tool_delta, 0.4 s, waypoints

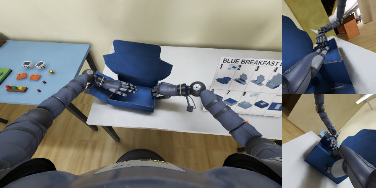R 84 590 344, -45 88 14, -87 -46 14, 7, tips 15 38 123, 21 59 124, 4 59 125, -13 60 122, -27 65 110. L -113 627 366, 41 88 -24, -91 42 1, 30, tips 56 -104 75, 27 -143 97, 4 -153 102, -18 -145 97, -39 -121 88. Base. Head -1 58. Camera 637, 0 85 53, 100 0 0

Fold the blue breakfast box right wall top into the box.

R499496508500500501493t502512496i500496499m500497499r501497499l501493498 L500507509502503498500t500500499i500500500m500500500r500500500l499498497 B500500500
